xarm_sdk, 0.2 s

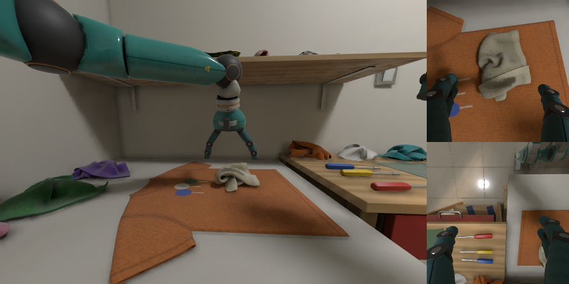R 378 -364 1017, 1 -1 -100, 1 100 -1, 126, tips 0 -75 146, 12 74 147, -12 74 147. L 627 -53 869, 36 -10 -93, -25 -97 0, 126, tips 0 75 145, 12 -74 147, -12 -74 147. Base. Head 0 9. Camera 189 0 974, 99 0 -15, 0 -100 0
right.set_servo_cartesian([377.7, -364.4, 1017.3, -179.5, 0.4, 179.5])
right.set_gripper_position(850)
right.move_thumb(0.0, -74.9, 145.6)
right.move_index(11.5, 73.6, 146.7)
right.move_middle(-11.5, 73.6, 146.7)
left.set_servo_cartesian([627.1, -52.9, 868.9, 179.8, -21.7, -14.4])
left.set_gripper_position(850)
left.move_thumb(0.0, 75.1, 145.4)
left.move_index(11.5, -74.1, 146.5)
left.move_middle(-11.5, -74.1, 146.5)
base.move(0.0, 0.0, 0.0)
head.move(0.0, 8.6)

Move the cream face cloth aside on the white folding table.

right.set_servo_cartesian([377.7, -364.3, 1017.1, -179.5, 0.4, 179.5])
left.set_servo_cartesian([629.3, -53.4, 864.8, 179.8, -21.7, -14.4])
